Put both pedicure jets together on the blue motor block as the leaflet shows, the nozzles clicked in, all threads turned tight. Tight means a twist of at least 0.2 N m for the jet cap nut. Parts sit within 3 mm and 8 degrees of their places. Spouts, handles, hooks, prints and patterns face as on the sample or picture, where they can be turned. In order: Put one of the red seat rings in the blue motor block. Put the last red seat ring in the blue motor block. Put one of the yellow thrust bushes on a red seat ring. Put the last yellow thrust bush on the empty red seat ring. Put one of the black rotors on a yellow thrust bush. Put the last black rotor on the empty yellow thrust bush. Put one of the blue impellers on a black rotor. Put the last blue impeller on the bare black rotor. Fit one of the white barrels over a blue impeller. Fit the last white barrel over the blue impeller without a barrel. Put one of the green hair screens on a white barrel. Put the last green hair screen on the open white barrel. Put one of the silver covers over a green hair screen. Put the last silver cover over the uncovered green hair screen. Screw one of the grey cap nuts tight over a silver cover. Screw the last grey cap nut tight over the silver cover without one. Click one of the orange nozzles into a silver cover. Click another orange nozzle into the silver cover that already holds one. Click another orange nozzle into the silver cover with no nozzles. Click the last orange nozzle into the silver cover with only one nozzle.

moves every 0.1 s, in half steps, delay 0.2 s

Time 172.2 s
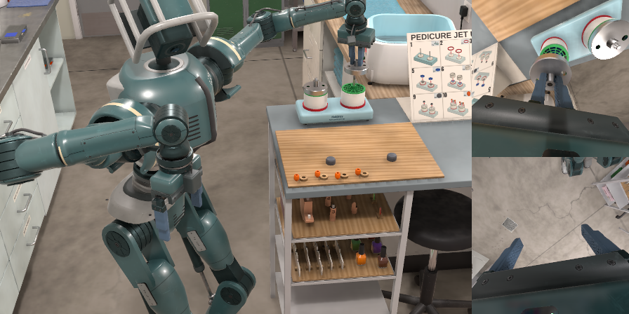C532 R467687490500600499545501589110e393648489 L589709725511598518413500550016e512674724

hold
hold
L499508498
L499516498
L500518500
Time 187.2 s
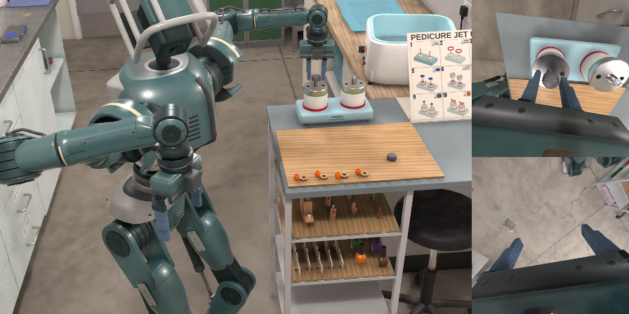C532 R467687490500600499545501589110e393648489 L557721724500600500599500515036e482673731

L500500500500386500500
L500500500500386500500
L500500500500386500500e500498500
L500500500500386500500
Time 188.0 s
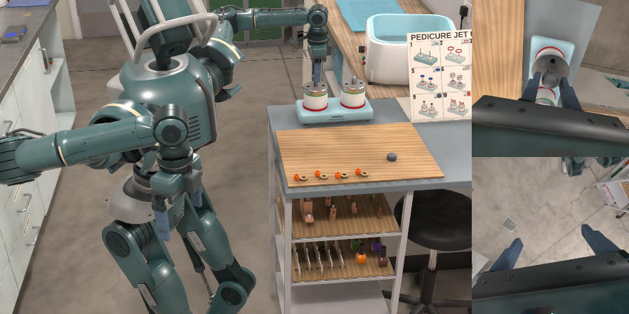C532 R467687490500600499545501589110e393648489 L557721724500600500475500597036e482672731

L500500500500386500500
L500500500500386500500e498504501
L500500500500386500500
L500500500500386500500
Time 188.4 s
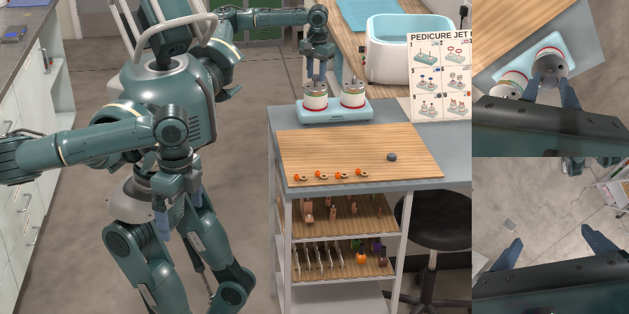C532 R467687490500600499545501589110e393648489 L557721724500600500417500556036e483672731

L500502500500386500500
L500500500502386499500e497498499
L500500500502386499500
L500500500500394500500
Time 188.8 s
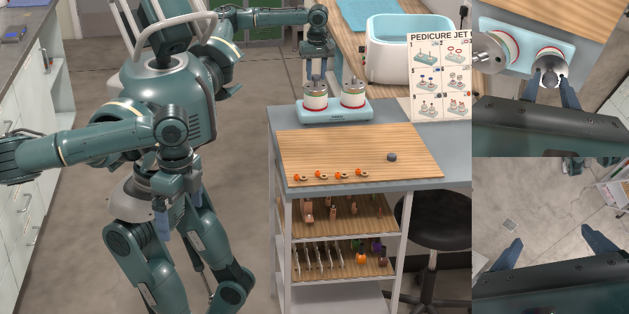C532 R467687490500600499545501589110e393648489 L557721724500600500406500466036e482671731

L500500500499432498500
L500500500
L499500498500496500500
L502500499500500500483
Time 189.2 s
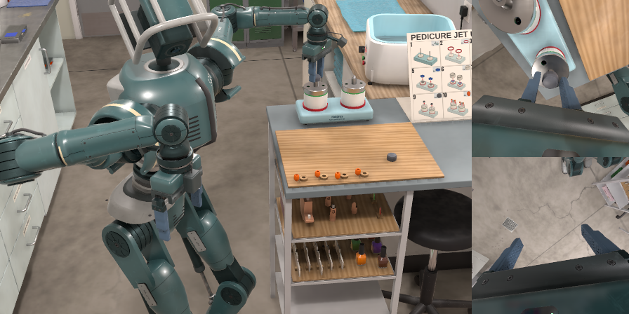C532 R467687490500600499545501589110e393648489 L557721724501600500443500418036e482670731

hold
L500500500
hold
L500500500500508500500
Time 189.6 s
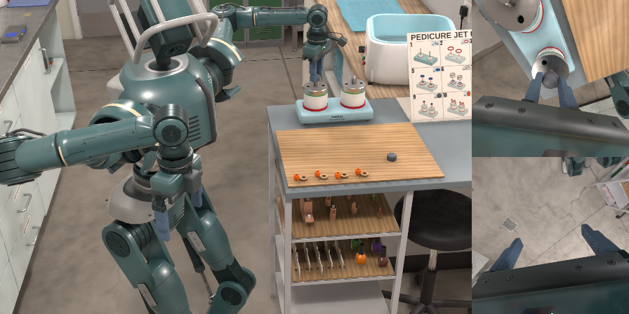C532 R467687490500600499545501589110e393648489 L557721724501600500443500418028e482670731

L500500500500546500500e503506501
L500500500500588500500
L500500500500610500500
L500500500501614502500e503508501
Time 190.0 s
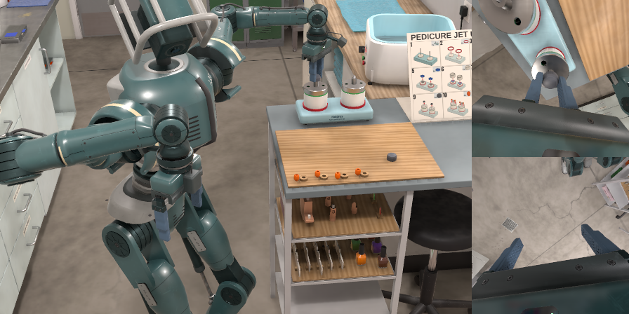C532 R467687490500600499545501589110e393648489 L557721724500600500426500433028e482671731

L500500500501614502500
L500500500500614500500
L500500500500614500500
L500500500500614500500e500504500
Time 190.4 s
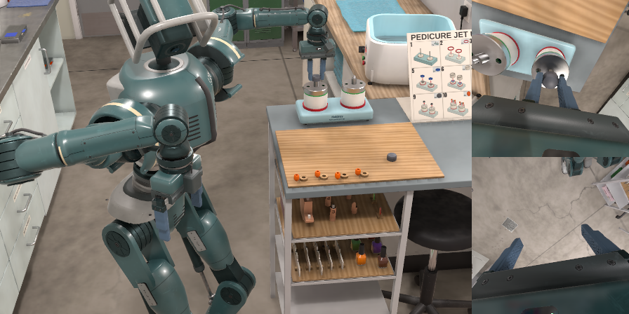C532 R467687490500600499545501589110e393648489 L557721724500600500400500509028e482671731

L500500500500612500500
L500500500502614499500
L500500500502616499500e498508501
L500500500502614499500
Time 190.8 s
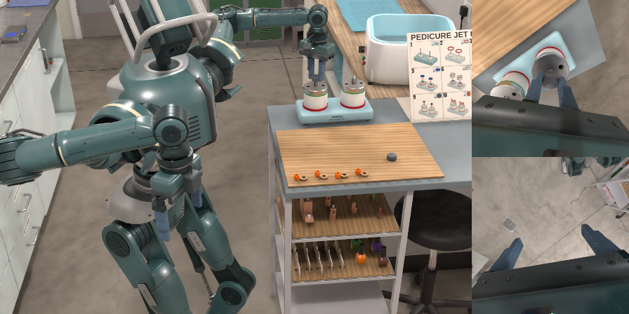C532 R467687490500600499545501589110e393648489 L557721724500600500440500580028e482672731

L500500500502614499500
L500500500502612499500
L500500500502612499500e496504500
L500500500502614499500
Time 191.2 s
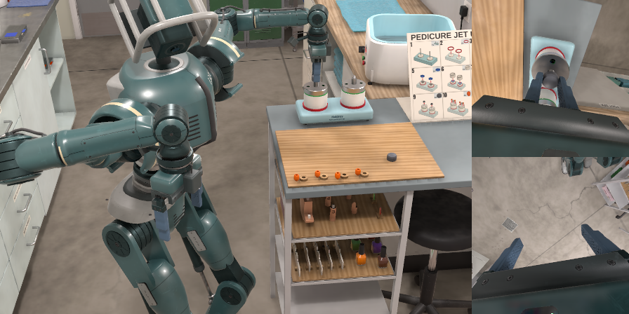C532 R467687490500600499545501589110e393647489 L557721724500600500509500600028e483673731

L500500500502614499500
L500500500500616500500e500502500
L500500500500614500500
L500500500500614500500
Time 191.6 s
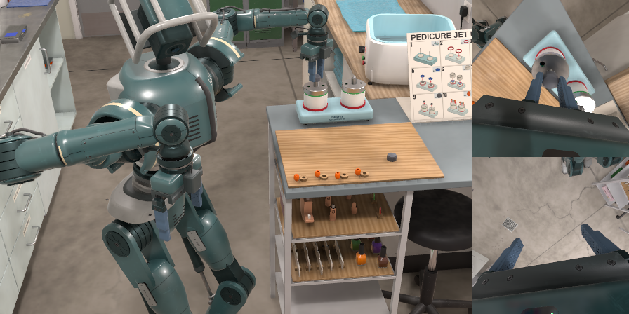C532 R467687490500600499545501589110e393648489 L557721724500600500579500561028e483673731

L500500500500612500500e498508501
L500500500500612500500
L500500500500614500500
L500500500500614500500
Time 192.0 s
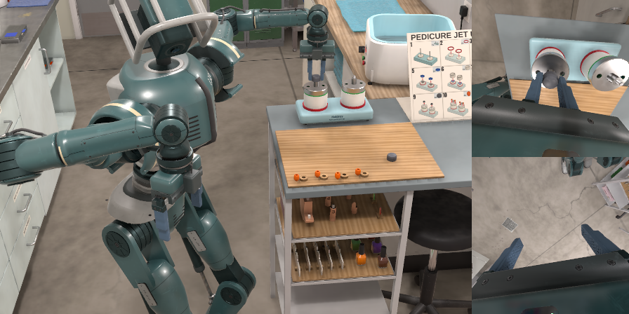C532 R467687490500600499545501589110e393647489 L557721724500600500596500472028e483674731

L500500500500614500500e500502500
L500500500500606500500
L500500500500568500500
L500500500500526500500
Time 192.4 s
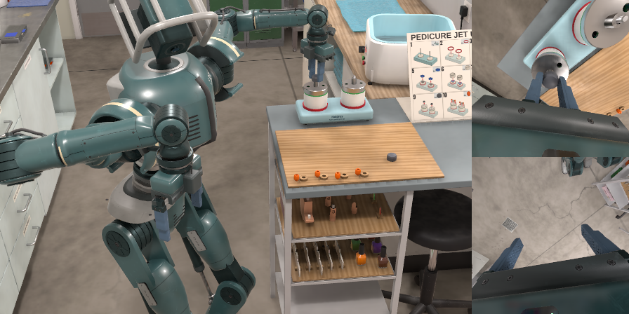C532 R467687490500600499545501589110e393648489 L557721724500600500553500415028e482674731

hold
hold
hold
hold
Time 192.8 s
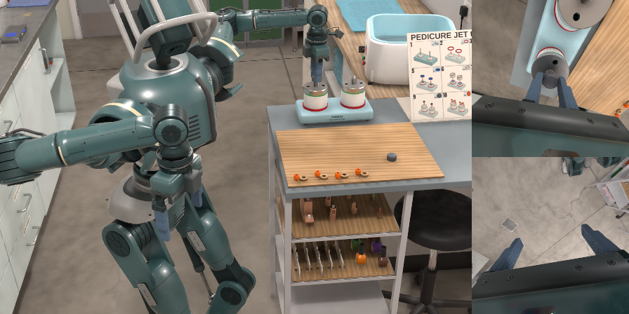C532 R467687490500600499545501589110e393648489 L557721724500600500525500403028e482674731

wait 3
L500502500500500500510
L500502500500500500508
hold
hold
L498500501500474500500
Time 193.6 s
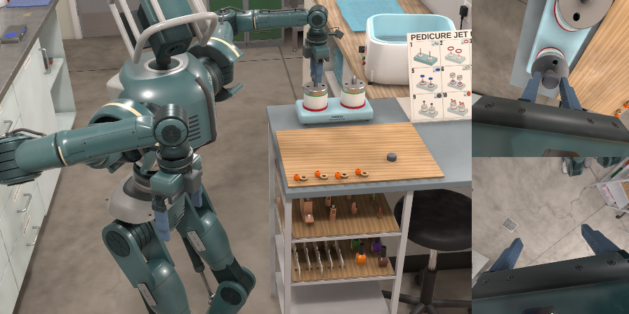C532 R467687490500600499545501589110e393648489 L557721724500600500525500403036e482674731

L500500500500430500500e500502500
L500498500500400500500
L500498500500390500500e498506501
L500500500500386500500
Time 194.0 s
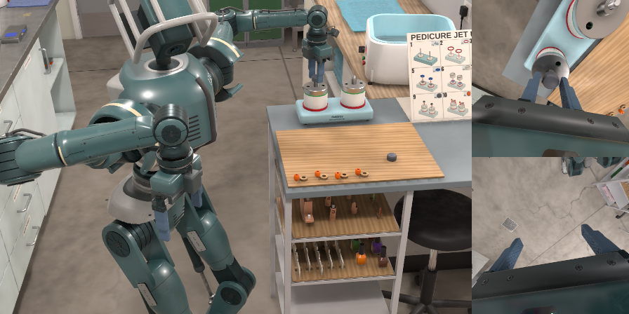C532 R467687490500600499545501589110e393648489 L557721724500600500563500422036e482674731

L502502499500386500500
L500502500500386500500
L500500500500386500500e500500500
L500498500500386500500
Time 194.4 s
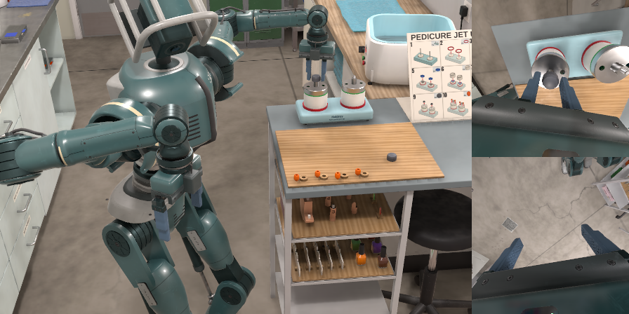C532 R467687490500600499545501589110e393647488 L557721724500600500600500495036e482673731

L500500500500386500500
L500500500500386500500e500498500
L498500501500386500500
L500500500500388500500
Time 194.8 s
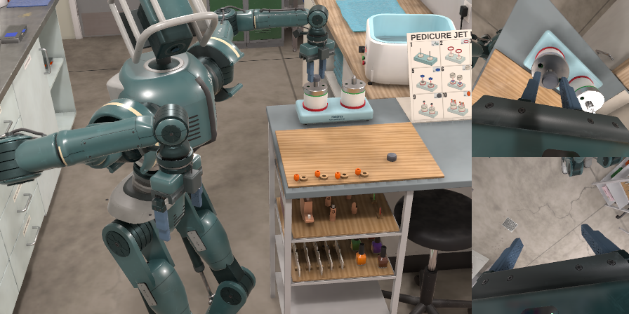C532 R467687490500600499545501589110e393648489 L557721724500600500571500571036e482673731

L500500500500384500500e500500500
L500500500500386500500
L500500500500386500500
L500500500500386500500e496498500
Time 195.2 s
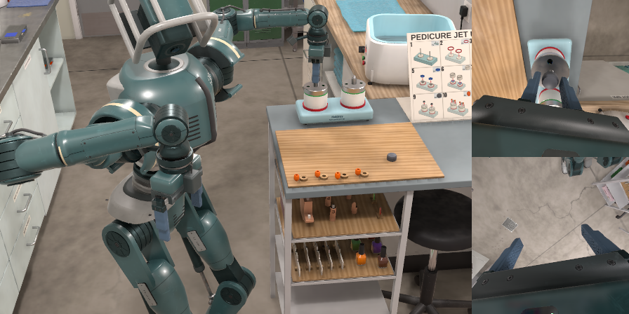C532 R467687490500600499545501589110e393648489 L557721724500600500496500600036e483673731

L500500500500386500500
L500500500500386500500
L500500500500386500500e496500500
L500500500499384498500
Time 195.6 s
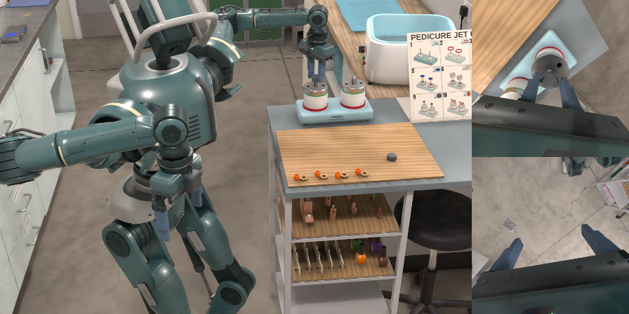C532 R467687490500600499545501589110e393648489 L557721724500600500423500564036e483671731

L500500500500386500500
L500500500500386500500e500498500
L502500499500388500500
L500500500500386500500
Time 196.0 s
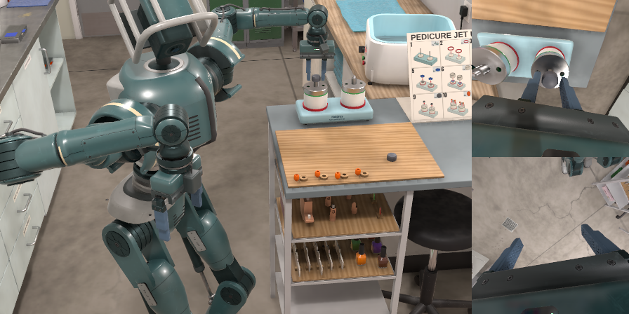C532 R467687490500600499545501589110e393648489 L557721724500600500401500486036e482671731

L500500500500386500500e500502500
L500500500500410500500
L500500500500456500500
hold
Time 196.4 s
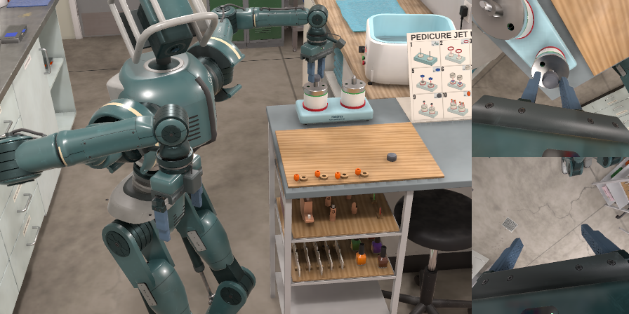C532 R467687490500600499545501589110e393648489 L557721724500600500439500421036e482671731

hold
L499500498500500500483
hold
L500500500
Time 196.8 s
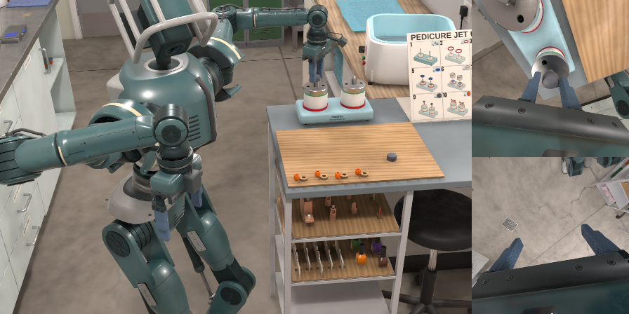C532 R467687490500600499545501589110e393648489 L557721724500600500443500418030e482671731

hold
L500500500500524500500
L500500500500566500500
L500500500500594500500
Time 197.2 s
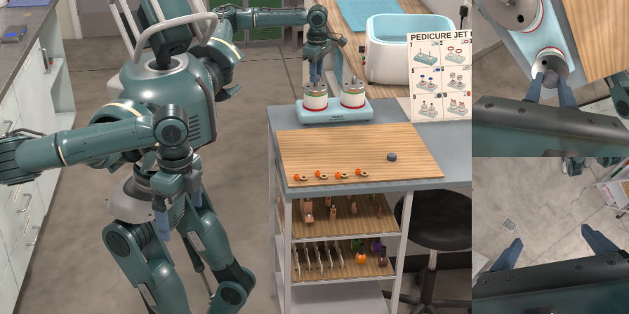C532 R467687490500600499545501589110e393648489 L557721724500600500438500421028e482671731

L500500500500604500500
L500500500500606500500e498510501
L500500500500606500500
L500500500500606500500
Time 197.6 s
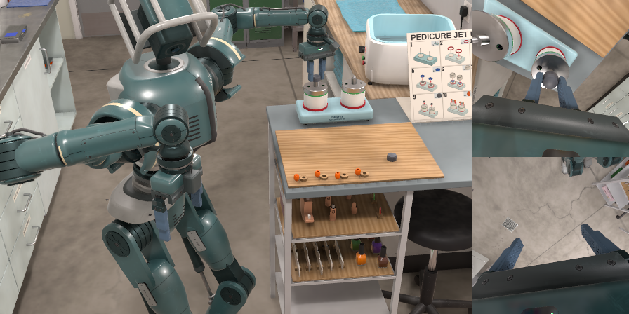C532 R467687490500600499545501589110e393648489 L557721724500600500402500482028e482671731

L500500500500606500500
L500500500500606500500e500502500
L500500500500606500500
L500500500500606500500
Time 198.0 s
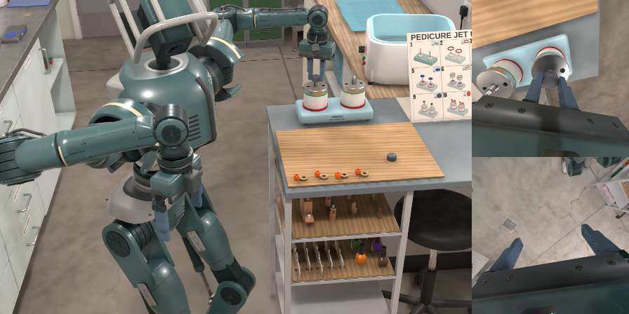C532 R467687490500600499545501589110e393648489 L557721724500600500417500556028e483672731

L500500500500606500500e498508501
L498500501500606500500
L498500501500606500500
L498500501500604500500
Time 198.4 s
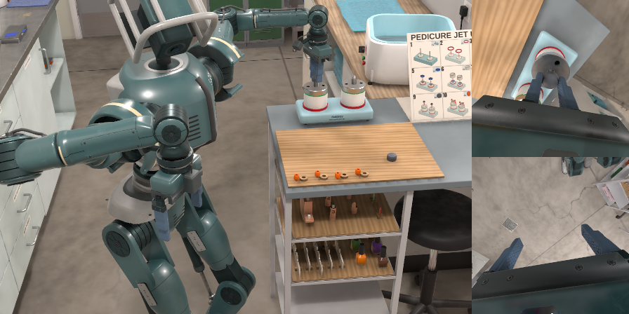C532 R467687490500600499545501589110e393647489 L557721724500600500481500598028e483673731

L498500501500606500500e500504500
L498500501500606500500
L498500501500606500500
L498500501500606500500e500502500
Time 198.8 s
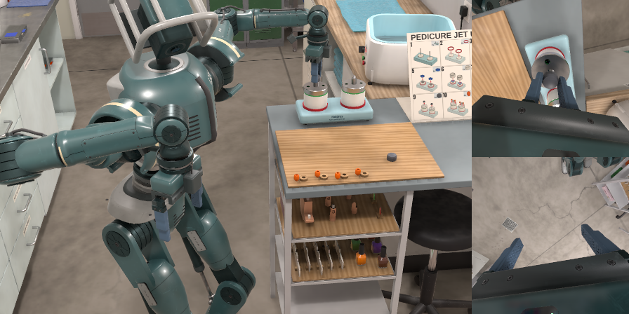C532 R467687490500600499545501589110e393648489 L557721724500600500554500584028e483673731

L498500501500606500500
L498500501500606500500
L498500501500606500500e500502500
L498500501500606500500
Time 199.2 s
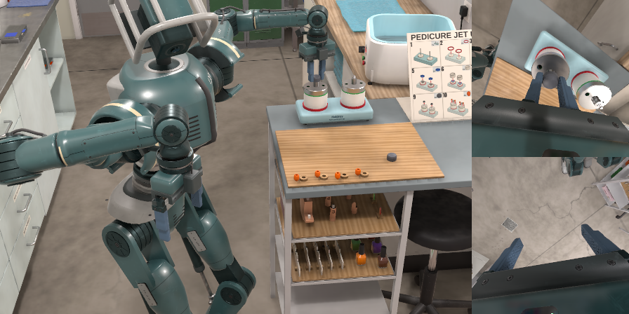C532 R467687490500600499545501589110e393648489 L557721724500600500598500522028e482673731

L500500500500606500500
L500500500500604500500e498508501
L500500500500604500500
L500500500500606500500
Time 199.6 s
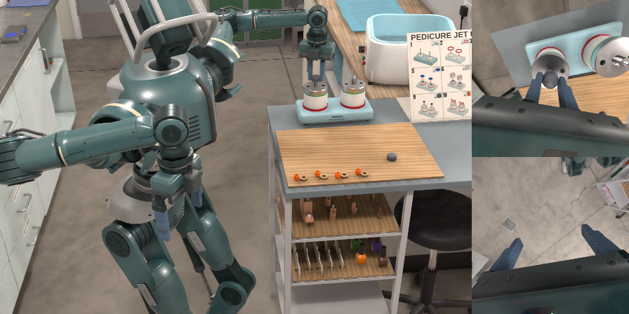C532 R467687490500600499545501589110e393648489 L557722724500600500585500448028e482674731

L500500500500606500500
L500500500500582500500
L500500500500542500500
hold
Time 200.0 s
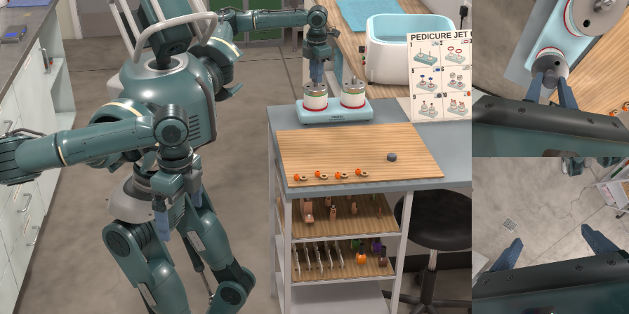C532 R467687490500600499545501589110e393648489 L557722724500600500530500405028e482673731

hold
L500500500500500500510
L500500500500500500507
hold
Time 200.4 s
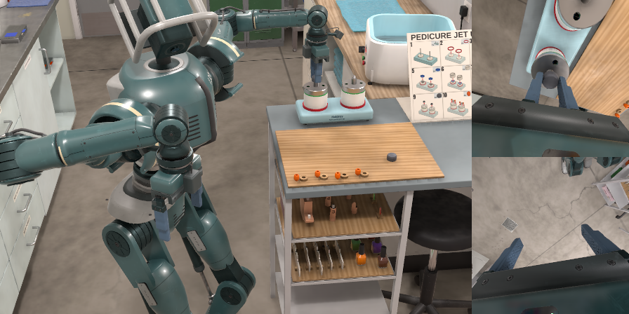C532 R467687490500600499545501589110e393648489 L557722724500600500525500403029e482673731

hold
L500500500500492500500e500506500
L500500500500454500500e498510501
L500500500500412500500
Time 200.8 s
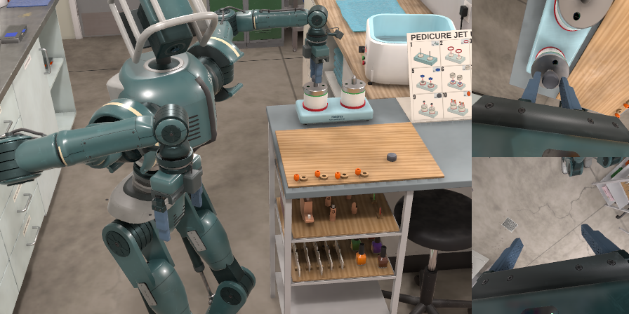C532 R467687490500600499545501589110e393648489 L557722724500600500526500403035e482673731

L500500500500390500500
L500500500500386500500
L500500500500386500500e500500500
L500500500500388500500
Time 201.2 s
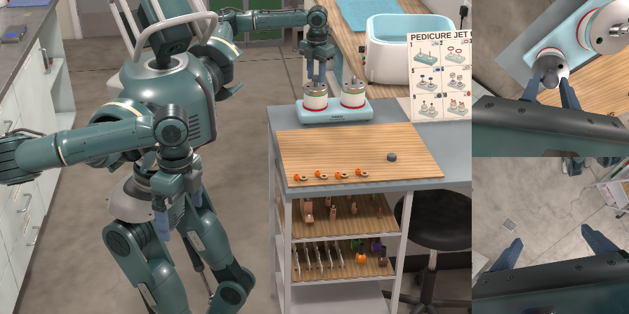C532 R467687490500600499545501589110e393647489 L557722724501600500584500446035e482673731

L500500500500388500500
L500500500500386500500e500498500
L500500500498386501500
L500500500498386501500
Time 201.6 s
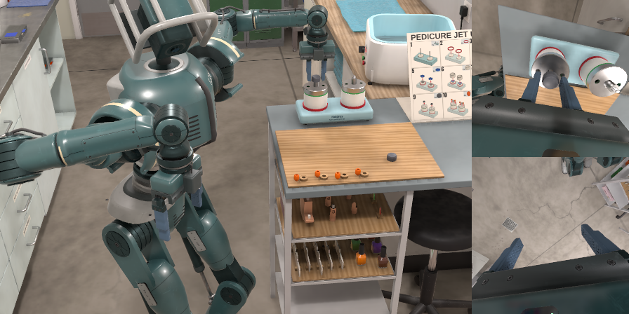C532 R467687490500600499545501589110e393648489 L557722724501600500597499525035e482673731

L500500500500386500500e500498500
L500500500500386500500
L500500500500386500500
L500500500500386500500e500500500
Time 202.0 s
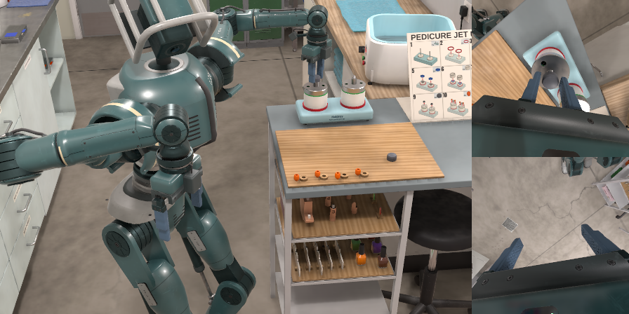C532 R467687490500600499545501589110e393648489 L557722724500600500546500589035e482673731

L500500500500386500500
L500500500500386500500
L500500500500386500500e500498500
L500500500500386500500
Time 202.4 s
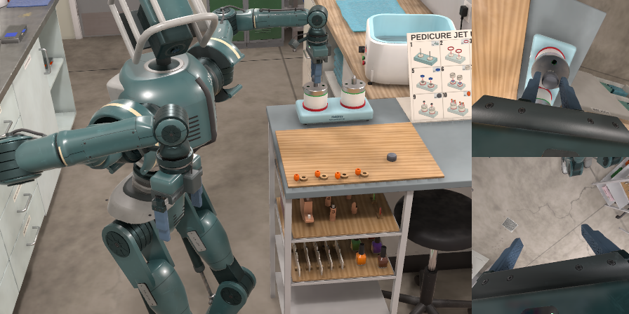C532 R467687490500600499545501589110e393648489 L557722724500600500465500594035e482672731

L500500500500388500500
L500500500500386500500e500498500
L500500500499386498500
L500500500499386498500e500500500
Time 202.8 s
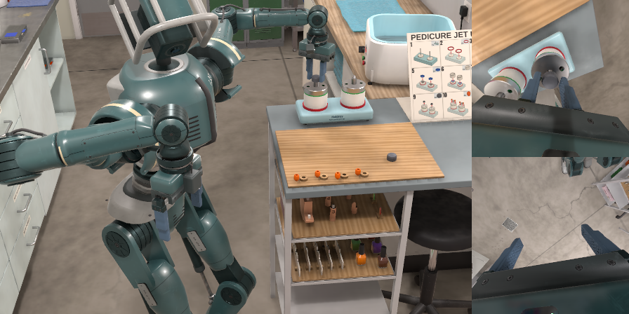C532 R467687490500600499545501589110e393648489 L557722724500600500407500537035e482671731

L500500500500386500500
L500500500500386500500
L500500500500386500500e500498500
L500500500500394500500
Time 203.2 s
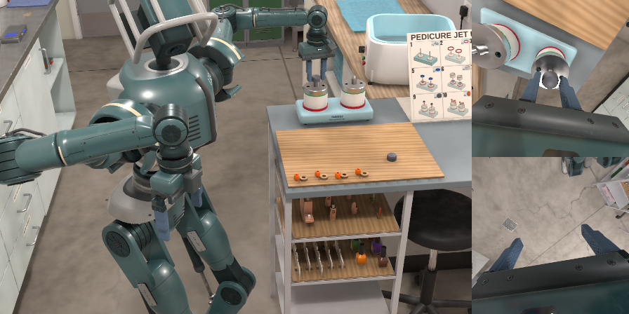C532 R467687490500600499545501589110e393648489 L557722724501600500410501457035e482670731

L502500499500432500500
hold
L500500500
L500500500500500500484
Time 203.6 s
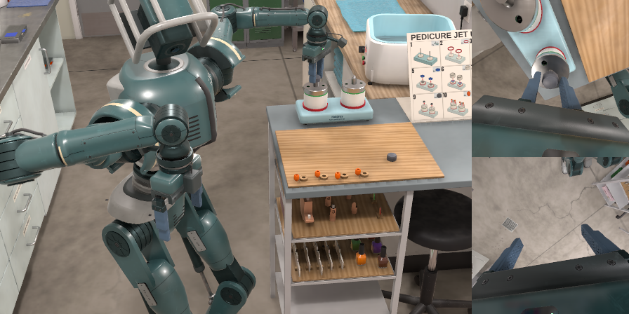C532 R467687490500600499545501589110e393648489 L557722724500600500443500418035e482670731

hold
L500500500
hold
L500500500500508500500
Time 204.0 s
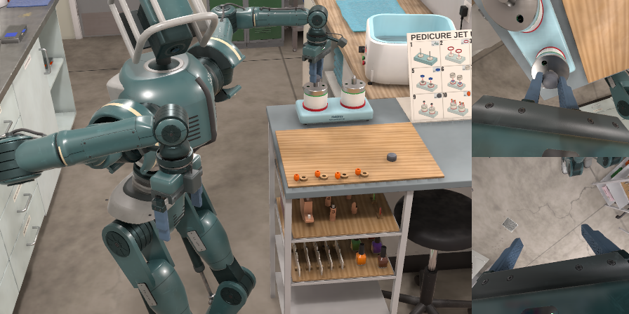C532 R467687490500600499545501589110e393648489 L557722724500600500443501418029e482670731

L500500500500542500500
L500502500500578500500e498510501
L500502500500598500500
L500502500500602500500
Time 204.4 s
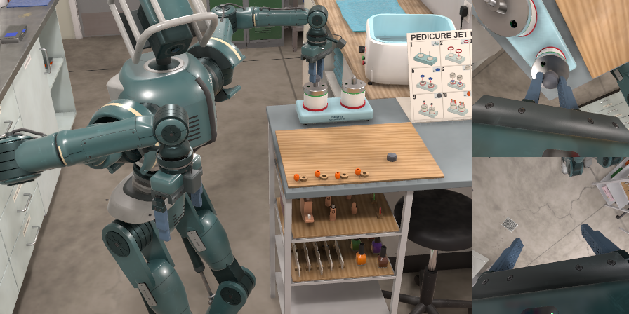C532 R467687490500600499545501589110e393648489 L557722724500600500422501438029e482671731

L500502500500600500500
L500502500500602500500e500504500
L500502500500602500500
L500504500500602500500
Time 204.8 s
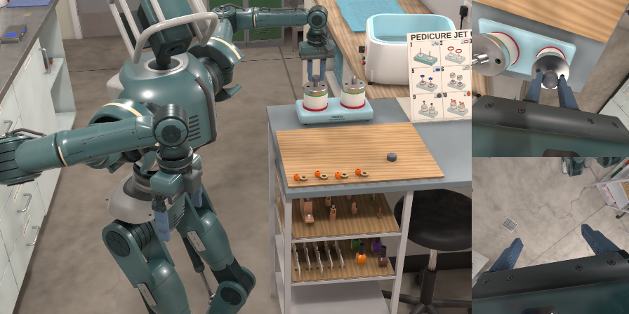C532 R467687490500600499545501589110e393648489 L557722724501600500400501507029e482671731

L500504500500602500500e498508501
L500504500500602500500
L500504500500602500500
L500504500500600500500
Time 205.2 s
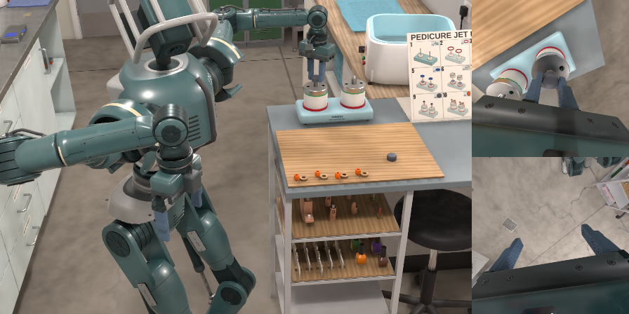C532 R467687490500600499545501589110e393647489 L557722724500600500431500573029e482672731

L500506500500586500500
L498506501500572500500e500504500
L498506501500566500500
L498506501500562500500
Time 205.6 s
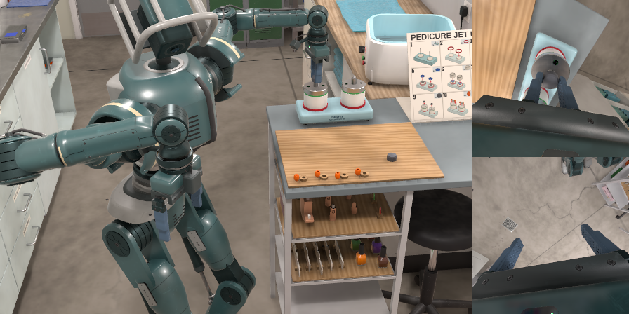C532 R467687490500600499545501589110e393648489 L557722724500600500488500599029e482672731

L500506500500562500500
L500508500500564500500e498508501
L498508501500564500500
L498508501500560500500
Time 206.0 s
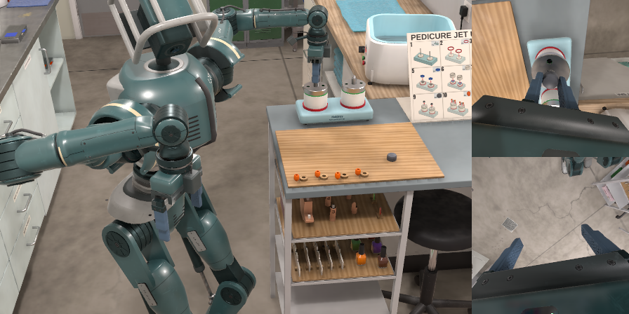C532 R467687490500600499545501589110e393648489 L557722724500600500528500596029e482672731

L498508501500540500500
hold
hold
L501502502500500500500
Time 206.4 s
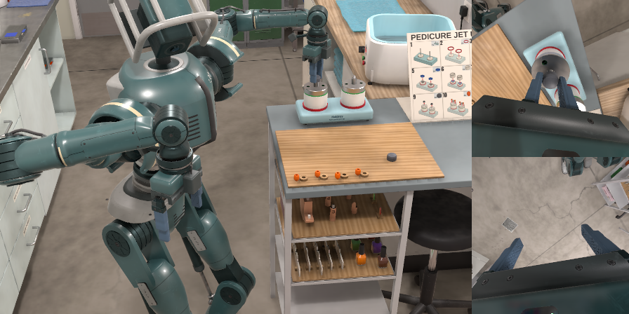C532 R467687490500600499545501589110e393647488 L557722724501600500557500582029e482673731

hold
hold
hold
L500500500
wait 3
L500500500500500500510
L500500500500500500507
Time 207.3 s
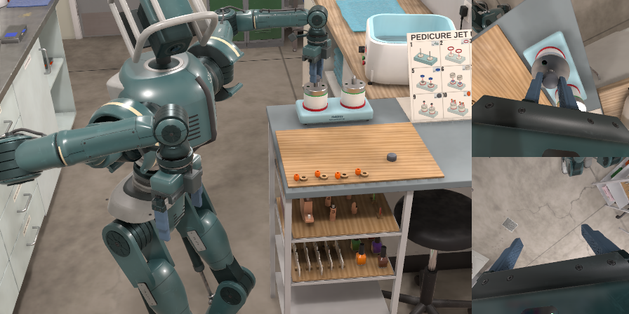C532 R467687490500600499545501589110e393647489 L557722724501600499557500582029e482673731

hold
L500488500500502500500
L500468500501504502500
L509454485501496502500
